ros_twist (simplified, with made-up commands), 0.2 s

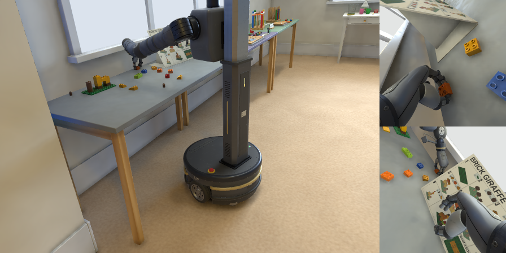R 557 -204 903, 0 0 -100, 70 71 0, 46, tips 15 16 124, 23 77 126, 6 77 125, -10 40 66, -21 40 59. L 734 110 779, 25 8 -96, -29 96 0, 27, tips 15 -25 124, 24 -67 125, 6 -68 125, -10 -40 64, -21 -39 58. Base. Camera -1044 1208 1266, 67 -60 -44, -69 -72 -6

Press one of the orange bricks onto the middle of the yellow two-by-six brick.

right_twist: {linear: {x: 0.000, y: 0.000, z: 0.000}, angular: {x: 0.00, y: 0.00, z: 0.00}}
right_gripper: {position: 0.046}
right_thumb: {thumb_x: 0.000, thumb_y: 0.000, thumb_z: 0.000}
right_index: {index_x: 0.000, index_y: 0.000, index_z: 0.000}
right_middle: {middle_x: 0.000, middle_y: 0.000, middle_z: 0.000}
right_ring: {ring_x: 0.000, ring_y: 0.000, ring_z: 0.000}
right_little: {little_x: 0.000, little_y: 0.000, little_z: 0.000}
left_twist: {linear: {x: -0.001, y: 0.005, z: 0.048}, angular: {x: 0.00, y: 0.00, z: 0.04}}
left_gripper: {position: 0.011}
left_thumb: {thumb_x: 0.005, thumb_y: -0.038, thumb_z: -0.022}
left_index: {index_x: 0.000, index_y: 0.022, index_z: -0.011}
left_middle: {middle_x: 0.000, middle_y: 0.029, middle_z: -0.014}
left_ring: {ring_x: 0.000, ring_y: 0.000, ring_z: -0.006}
left_little: {little_x: 0.005, little_y: 0.000, little_z: -0.007}
cmd_vel: {linear: {x: 0.000, y: 0.000}, angular: {z: 0.00}}
